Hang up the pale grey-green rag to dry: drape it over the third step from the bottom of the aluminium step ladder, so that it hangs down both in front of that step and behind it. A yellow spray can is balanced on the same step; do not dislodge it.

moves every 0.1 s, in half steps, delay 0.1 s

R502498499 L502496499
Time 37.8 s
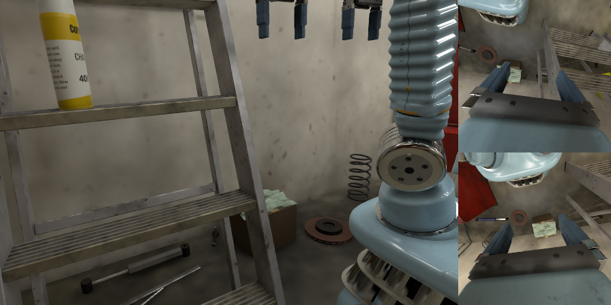C515 R594479453501600500411500455094e663458438 L534479422500600500411500455094e576458366

R502502499 L502500499
R502512499e500516500 L502512501e500516500
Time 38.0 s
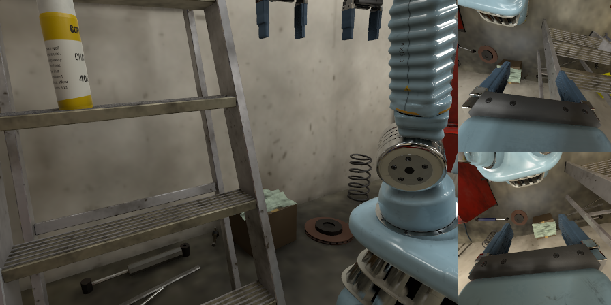C515 R594479453501600500411500455094e663458438 L534479422500600500411500455094e576458366

R502528501e498534499 L502528501e500532500
R502542501e500546500 L502544499e500546500
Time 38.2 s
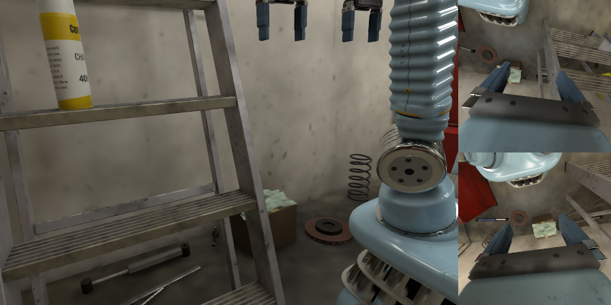C515 R594481453501600500411500455094e663459438 L534481422500600500410500455094e576459366

R502552499e506546500 L502552499e503546497
R502552499e506544500 L502552499e505546497
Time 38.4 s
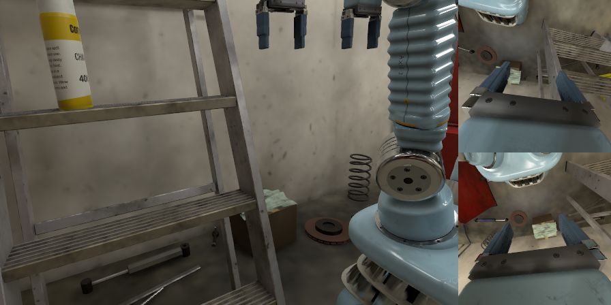C515 R594486453501600500411500455094e663464438 L533486422500600500411500455094e576464366

R502546499e504544501 L502544499e502544499
R502540499e499544502 L502538499e500544500
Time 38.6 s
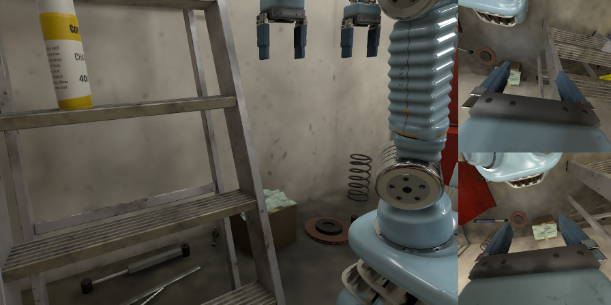C515 R594492453501600500411501455094e664468438 L533492422500600500410500455094e576468365

R502540499e500544500 L502540499e498544499
R502538501e498544499 L502540501e498544501
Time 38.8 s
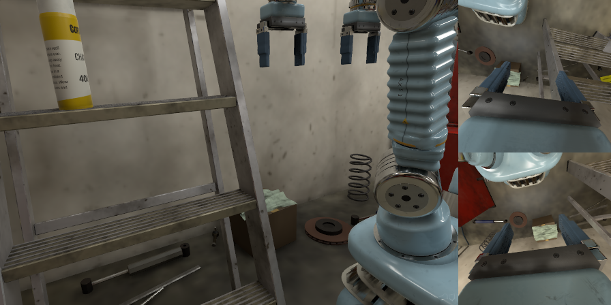C515 R594496453501600500411501455094e664472438 L534496422500600500410500455094e576473365

R502540501e500544500 L502540501e500544500
R502542501e500544500 L502540499e500544500
